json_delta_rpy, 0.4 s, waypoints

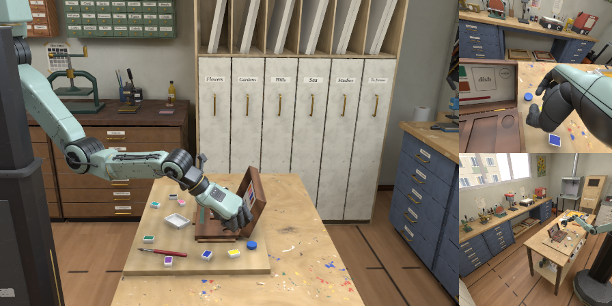R -179 -718 106, 32 -19 -93, -51 -86 0, 13, tips 22 34 129, 23 79 131, 8 52 90, -14 48 80. Base. Camera -1185 -665 713, 94 -4 -35, -3 -100 1

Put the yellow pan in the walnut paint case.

{"arm": {"position": {"x": -30.4, "y": 9.7, "z": -3.5}, "rotation": {"roll": -4.4, "pitch": -7.2, "yaw": -23.1}, "thumb": {"thumb_x": 0.0, "thumb_y": 0.1, "thumb_z": 0.0}, "index": {"index_x": -0.1, "index_y": -0.4, "index_z": 0.2}, "middle": {"middle_x": 0.0, "middle_y": -0.2, "middle_z": 0.4}, "ring": {"ring_x": 0.0, "ring_y": 0.0, "ring_z": 0.2}}}
